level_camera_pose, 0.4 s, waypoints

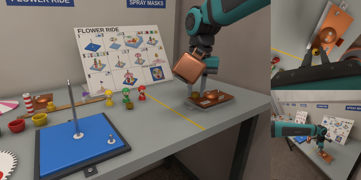R 198 217 526, 0 100 0, 93 0 -37, 26. Camera 263, -1 36 93, 100 3 0
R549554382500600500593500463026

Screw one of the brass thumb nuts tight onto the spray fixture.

R549554381500600500511500401000
